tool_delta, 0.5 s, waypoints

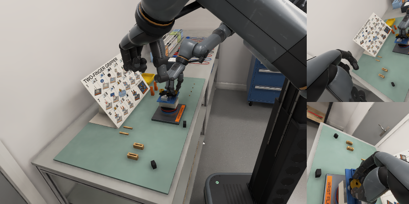R 64 500 838, -4 100 -5, -78 -6 -62, 16, tips 13 29 123, 25 62 124, 6 60 124, -13 40 59. L -30 196 400, 0 100 0, 65 0 -76, 32, tips 17 -13 109, 27 -79 110, 6 -44 75, -13 -40 67. Base. Camera 660, -5 55 83, 100 9 0

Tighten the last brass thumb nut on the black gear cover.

R499500500497493601485t508526491i499486495m500489495r500501499 L499500500500500500501t500501500i500500500m500500500r500500500 B500500500
